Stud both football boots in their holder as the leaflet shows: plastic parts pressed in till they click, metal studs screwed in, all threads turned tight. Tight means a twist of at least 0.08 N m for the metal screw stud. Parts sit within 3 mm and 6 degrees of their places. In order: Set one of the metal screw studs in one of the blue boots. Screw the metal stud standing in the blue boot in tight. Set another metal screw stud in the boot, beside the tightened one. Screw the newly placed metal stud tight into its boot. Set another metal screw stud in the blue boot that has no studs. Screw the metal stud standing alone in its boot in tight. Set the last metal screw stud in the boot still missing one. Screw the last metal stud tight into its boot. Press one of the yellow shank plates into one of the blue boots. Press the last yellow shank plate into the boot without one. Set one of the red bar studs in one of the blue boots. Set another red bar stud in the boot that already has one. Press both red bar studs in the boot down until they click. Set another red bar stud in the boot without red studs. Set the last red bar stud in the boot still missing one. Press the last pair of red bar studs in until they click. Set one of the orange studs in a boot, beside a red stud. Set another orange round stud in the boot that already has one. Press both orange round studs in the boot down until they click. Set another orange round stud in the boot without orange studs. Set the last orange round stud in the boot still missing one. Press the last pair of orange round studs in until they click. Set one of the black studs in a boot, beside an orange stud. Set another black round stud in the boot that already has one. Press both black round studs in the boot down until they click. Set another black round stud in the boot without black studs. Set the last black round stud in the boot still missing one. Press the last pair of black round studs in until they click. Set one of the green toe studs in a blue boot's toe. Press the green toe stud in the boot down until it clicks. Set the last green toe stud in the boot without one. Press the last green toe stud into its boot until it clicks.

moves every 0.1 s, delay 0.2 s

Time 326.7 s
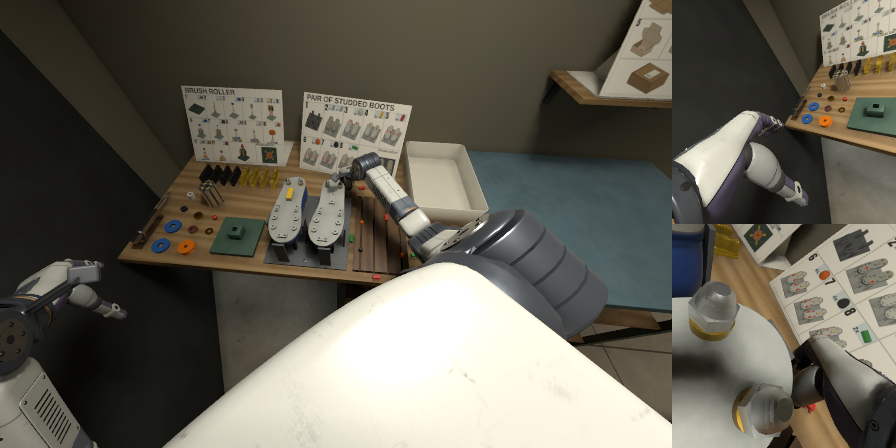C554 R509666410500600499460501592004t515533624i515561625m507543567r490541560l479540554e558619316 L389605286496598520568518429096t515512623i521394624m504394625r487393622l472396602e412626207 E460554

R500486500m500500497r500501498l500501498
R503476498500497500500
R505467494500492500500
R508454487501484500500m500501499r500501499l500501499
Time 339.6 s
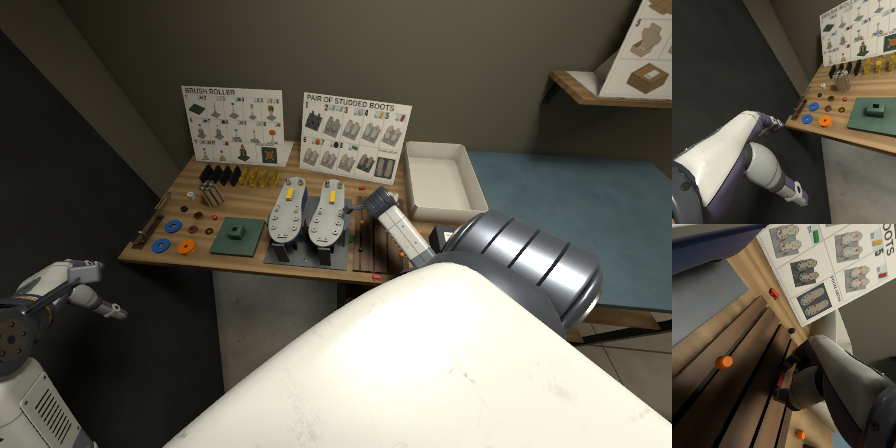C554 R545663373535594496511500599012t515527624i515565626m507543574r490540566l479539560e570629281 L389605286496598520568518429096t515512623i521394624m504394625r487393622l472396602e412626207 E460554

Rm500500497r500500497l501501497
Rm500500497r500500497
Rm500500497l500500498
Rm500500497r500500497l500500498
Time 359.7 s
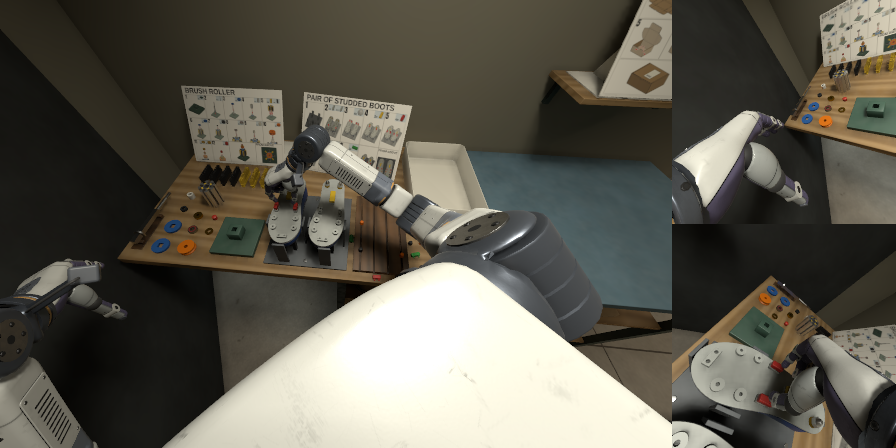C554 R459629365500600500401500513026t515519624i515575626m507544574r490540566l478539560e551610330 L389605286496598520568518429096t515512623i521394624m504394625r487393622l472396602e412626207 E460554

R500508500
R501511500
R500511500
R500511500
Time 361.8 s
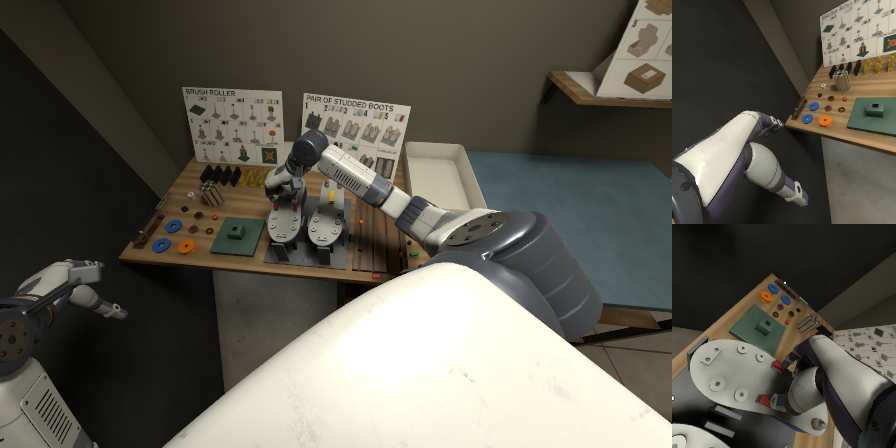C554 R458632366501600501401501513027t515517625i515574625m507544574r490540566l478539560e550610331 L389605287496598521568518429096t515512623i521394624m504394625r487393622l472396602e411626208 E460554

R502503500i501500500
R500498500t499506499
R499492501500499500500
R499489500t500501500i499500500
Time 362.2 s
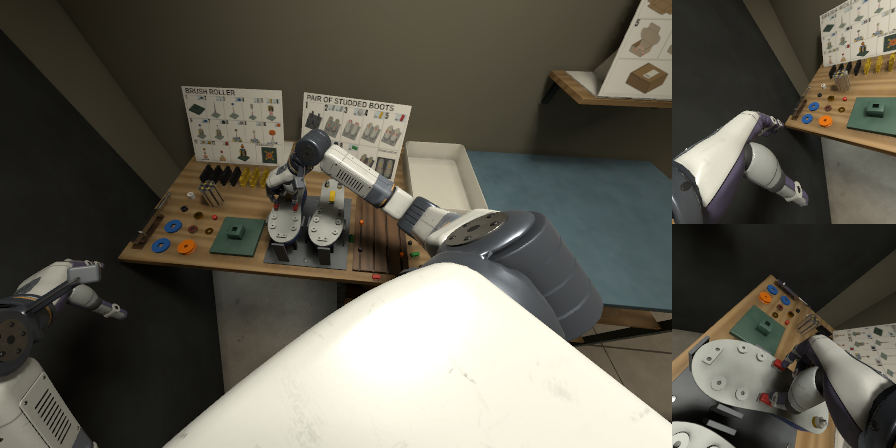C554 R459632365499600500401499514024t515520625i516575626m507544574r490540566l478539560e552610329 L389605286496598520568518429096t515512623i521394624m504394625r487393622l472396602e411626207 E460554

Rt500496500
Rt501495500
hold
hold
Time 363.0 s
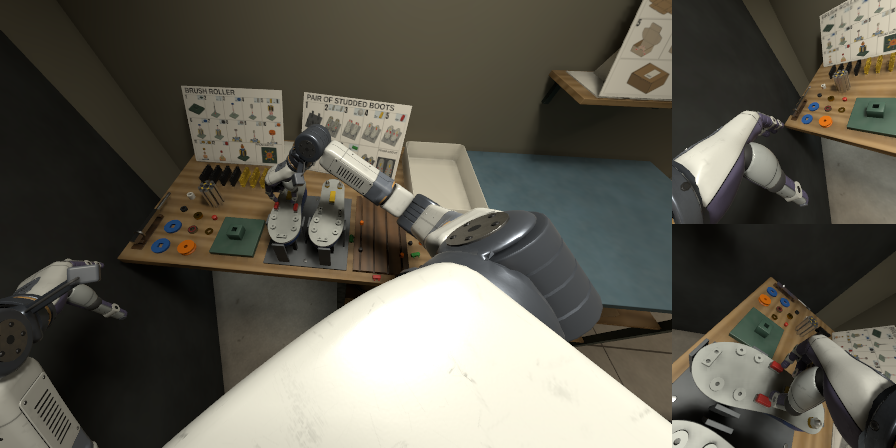C554 R459629365499600500401499513025t515519624i515575626m507544574r490540566l478539560e552609330 L389605286496598520568518429096t515512623i521394624m504394625r487393622l472396602e412626207 E460554

R524474515500509500500t500505500i500494500
R542479526500515500500t500503500i500495499
R556492534500521500500t501511498i502487497m500500498r500500498l501501498
R561504538500523500500t500501500i500500499m499500500r500500501l501500500
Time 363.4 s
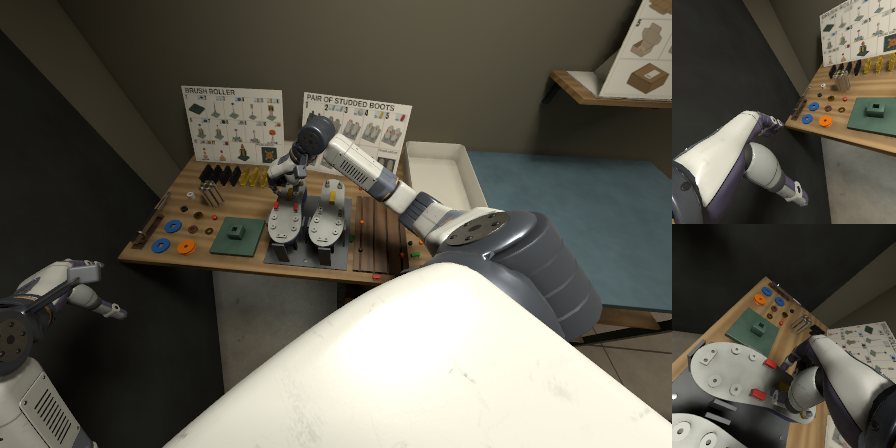C554 R465622369499600500402499521017t515524624i515568626m507544574r490540566l478539560e557607331 L389605286496598520568518429096t515512623i521394624m504394625r487393622l472396602e412626207 E460554

R561513538500523500500i499504501m500500501r500500501e539497484
R559520539500523499500t499496501r500500501l500500501
R557526539500524499500
R555530539500525499500
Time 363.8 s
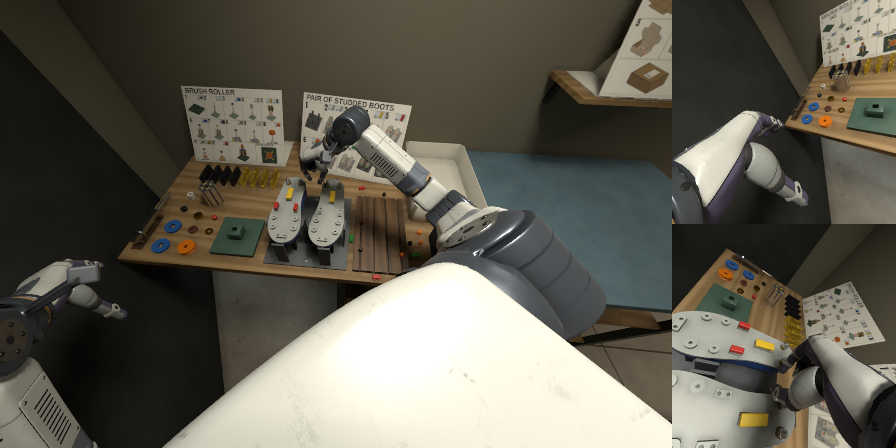C554 R488624383499600500413499549013t515527624i515567625m506544574r490540566l479539560e572605325 L389605286496598520568518429096t515512623i521394624m504394625r487393622l472396602e412626206 E460554

R553534538500526500500
R550537538501526500500
R546543537501528499500
R542547536500530499500
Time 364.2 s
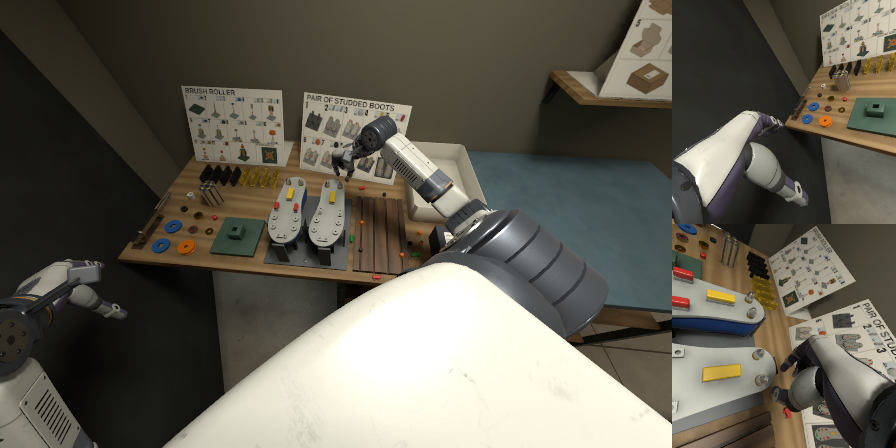C554 R507634396499600500431500572015t515526624i515568626m507544574r490540566l479539560e579605321 L389605286496598520568518429096t515512623i521394624m504394625r487393622l472396602e412626206 E460554

R533547530500529499500
R522540522501525500500
R510527513501517499500
R503513506
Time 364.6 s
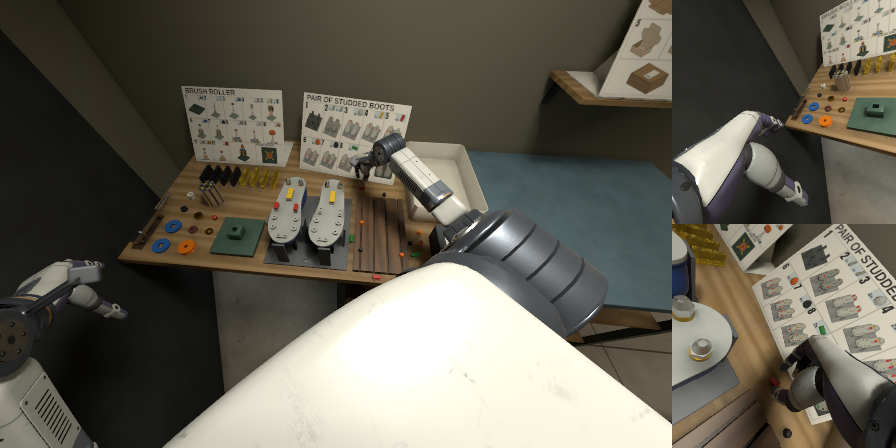C554 R525651409499600499463500593015t515526624i515568626m507544574r490540566l479539560e577610317 L389605286496598520568518429096t515512623i521394624m504394625r487393622l472396602e412626206 E460554

hold
R499501499
R499501499500500500500
R499502500
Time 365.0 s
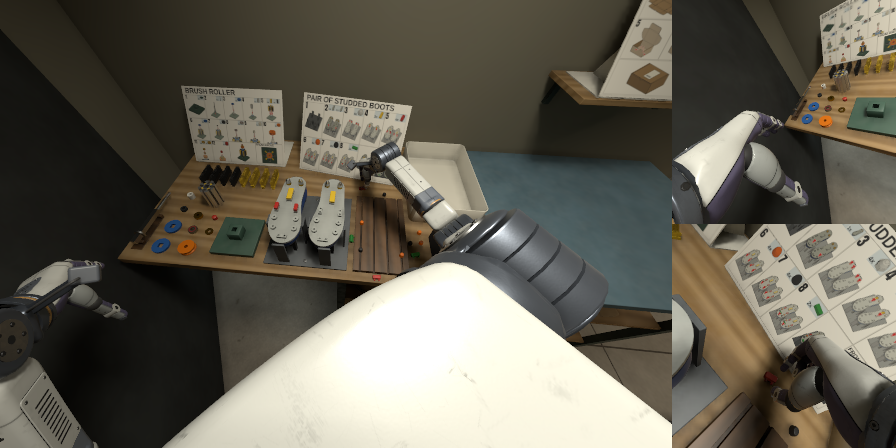C554 R528658413500600500478500598015t515526624i515568626m507544574r490540566l479539560e573613317 L389605286496598520568518429096t515512623i521394624m504394625r487393622l472396602e412626206 E460554

R499508503500501500500
R498514506500502500500
R498518505
R498517503
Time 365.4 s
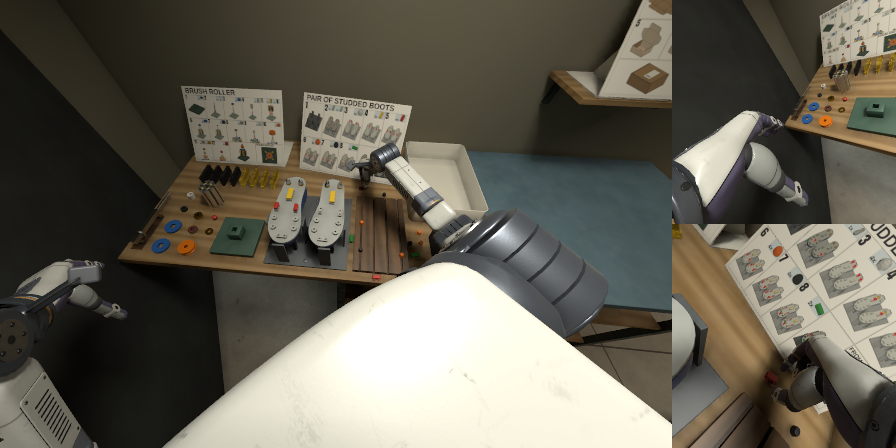C554 R527659413500600500478500598015t515526624i515568626m507544574r490540566l479539560e572613317 L389605286496598520568518429096t515512623i521394624m504394625r487393622l472396602e412626206 E460554

R500516501
R500512500
hold
R500502500
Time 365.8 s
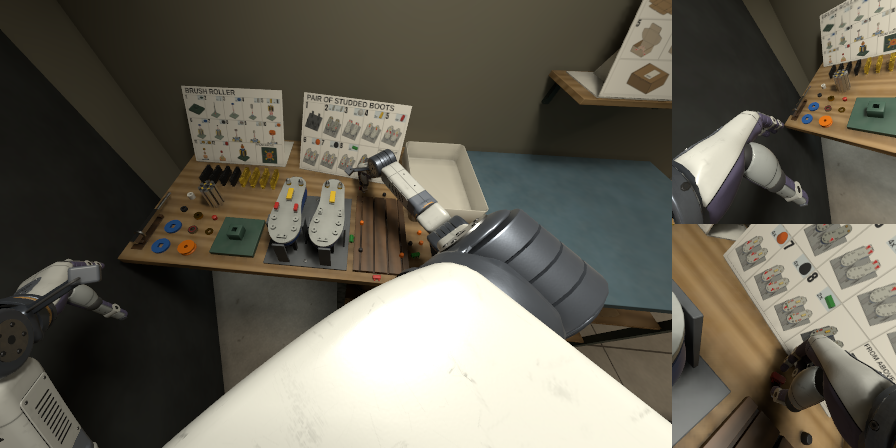C554 R527665414500600500480500598015t515526624i515568626m507544574r490540566l479539560e569615317 L389605286496598520568518429096t515512623i521394624m504394625r487393622l472396602e412626206 E460554

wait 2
Rt500506500i501494500
hold
Rt500506500i501493500
Rt500505500i501493500
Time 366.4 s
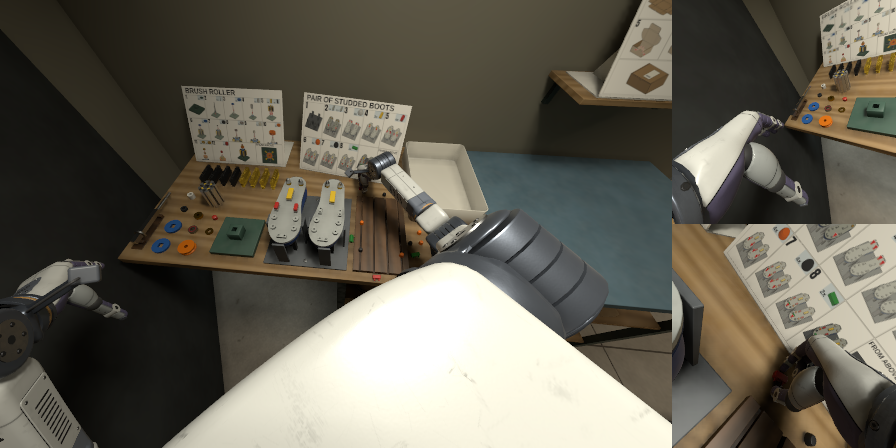C554 R527667415500600500480500598013t515527625i515567626m507544574r490540566l479539560e569615317 L389605286496598520568518429096t515512623i521394624m504394625r487393622l472396602e412626207 E460554

Rt500504500i501493500
Rt500505500i501492499
Rt501505498i501492497m500500499r500500499
Rt501510496i502488495m500500497r500500497l500500498
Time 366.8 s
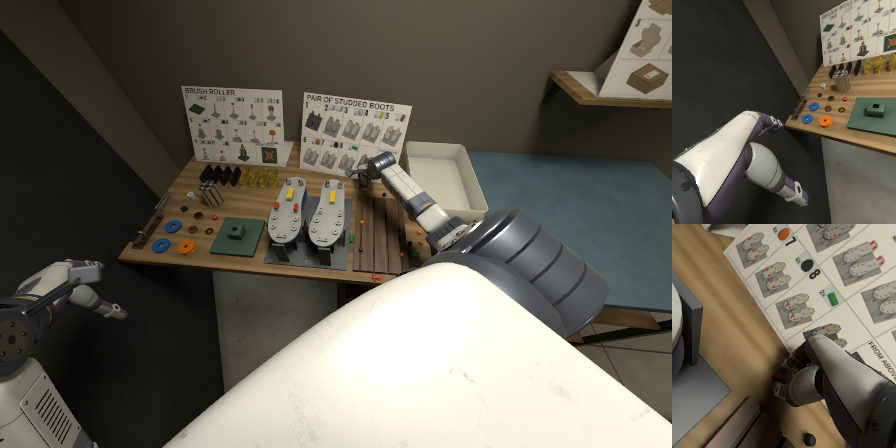C554 R527667415500600500480500598004t515533625i516561627m507544574r490540566l479539560e569615317 L389605286496598520568518429096t515512623i521394624m504394625r487393622l472396602e412626207 E460554

Rt501515494i502485494l501500497
Rt501514495m500500497r500500497
Rm500500497r500500497l501501497
Rm500500497r500500497
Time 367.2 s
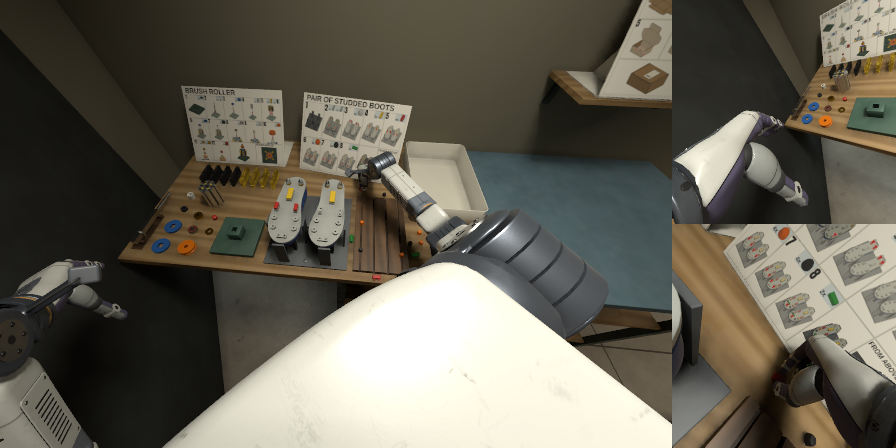C554 R527667415500600500480500598001t515535624i516558625m507544572r490540564l479539558e569615317 L389605286496598520568518429096t515512623i521394624m504394625r487393622l472396602e412626206 E460554

Rm500500497r500500497l500500498
Rm500500497r500500497l500500498
hold
R500500500m500500497r500501497l500501498
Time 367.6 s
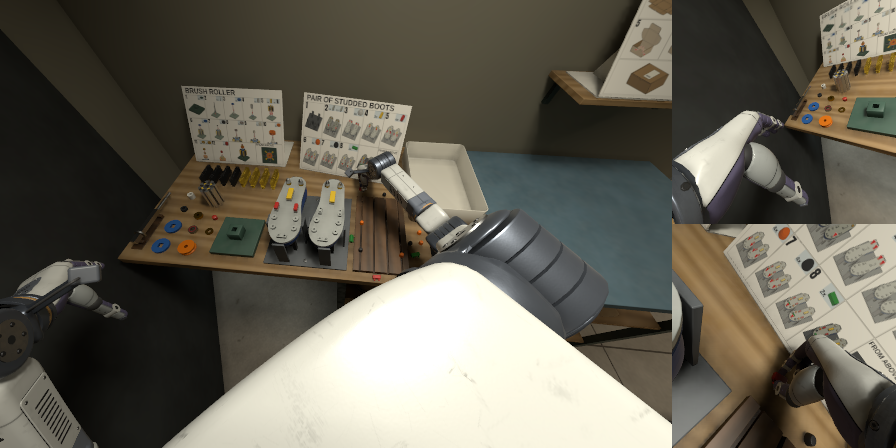C554 R527667415500600500480500598001t515535624i516558625m507544569r490540561l479540555e569615317 L389605286496598520568518429096t515512623i521394624m504394625r487393622l472396602e412626206 E460554

R500495499
R501490498500499500500m500500497l500501498
R503487495500495500500
R504489491500489500500m500501498r499501499l500501499
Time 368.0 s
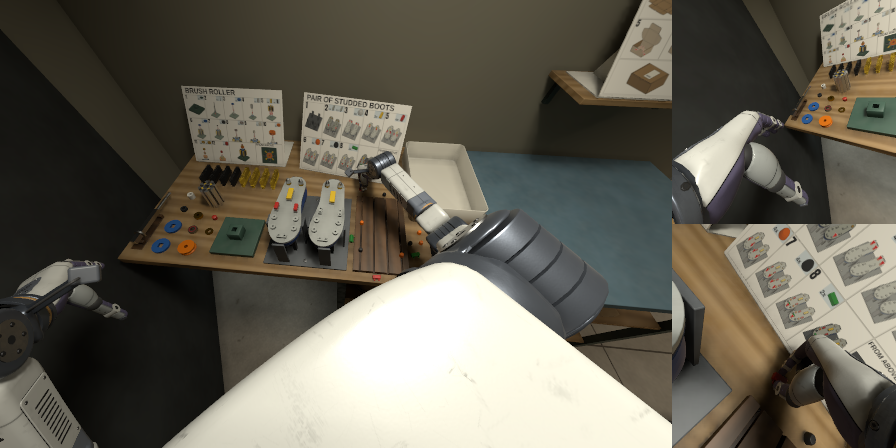C554 R527666414500600500480500598001t515535624i516558625m507544565r490541557l478541552e569615317 L389605286496598520568518429096t515512623i521394624m504394625r487393622l472396602e412626206 E460554

R506491485500484501500
R509492480500480501500
R512492472500474500500r500502499
R514492466500469500500
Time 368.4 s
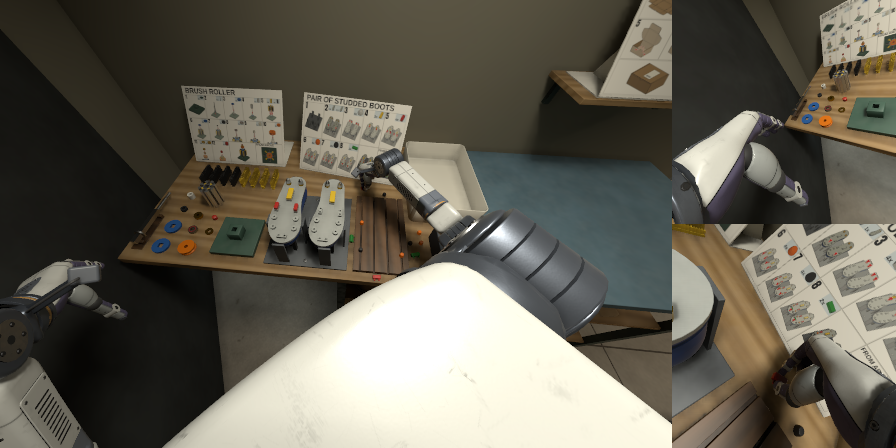C554 R529662410500600500465500593001t515535624i516558625m507545563r490542556l478542551e575613315 L389605286496598520568518429096t515512623i521394624m504394625r487393622l472396602e412626206 E460554

R517493459500465500500e540478484
R518494455500463501500e536479482
R519495453499461501500e531481482
R519496454499461501500
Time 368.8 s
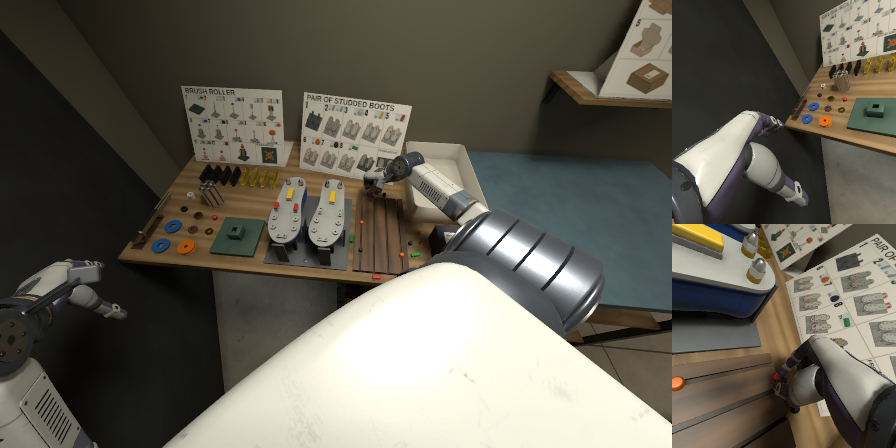C554 R534659396501600501429500571001t515535624i516558625m507545563r490543556l478542551e590605310 L389605286496598520568518429096t515512623i521394624m504394625r487393622l472396602e412626206 E460554

R519497454499461500500
R519499455499461500500
R518500457499463500500
R516501461499466500500
